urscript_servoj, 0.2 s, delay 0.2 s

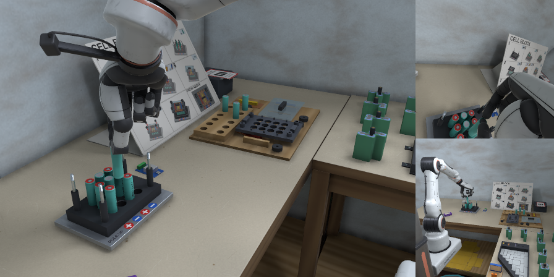R joints -16 6 106 -53 54 66, 651 80 153, 8 8 -99, 76 -65 1, 2, tips 25 50 155, 26 82 157, 10 64 89, -14 60 80, -31 59 72. Torso joints 395. Base. Camera 173 497 469, 51 -74 -44, -83 -56 0
servoj([-0.2762, 0.1128, 1.8580, -0.9309, 0.9442, 1.1557])
rq_move(251)
set_thumb([0.025, 0.050, 0.155])
set_index([0.026, 0.082, 0.157])
set_middle([0.010, 0.064, 0.089])
set_ring([-0.014, 0.060, 0.080])
set_little([-0.031, 0.059, 0.072])
set_torso([0.395])
set_base([0.000, 0.000, 0.0000])

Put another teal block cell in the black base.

servoj([-0.2747, 0.1263, 1.8791, -0.9200, 0.9007, 1.1824])
rq_move(255)
set_thumb([0.025, 0.057, 0.151])
set_index([0.027, 0.075, 0.153])
set_middle([0.010, 0.063, 0.090])
set_ring([-0.015, 0.060, 0.079])
set_little([-0.030, 0.059, 0.072])
set_base([0.000, 0.000, 0.0002])
